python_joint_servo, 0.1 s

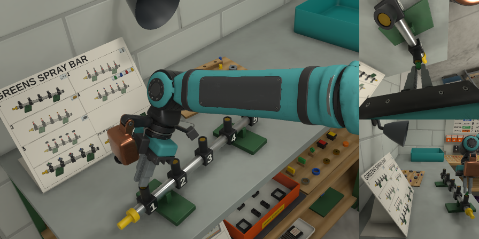R joints -21 -11 119 31 67 -85, 489 277 136, -4 49 -87, -100 -8 0, 11. Base. Camera -133 446 782, 72 -33 -61, -49 -87 -10
arm.servo_j([-0.365, -0.195, 2.069, 0.544, 1.168, -1.476])
arm.gripper.move(0.011)
base.move(0.000, 0.000, 0.000)

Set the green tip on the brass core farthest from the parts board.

arm.servo_j([-0.363, -0.194, 2.072, 0.544, 1.166, -1.479])
arm.gripper.move(0.010)
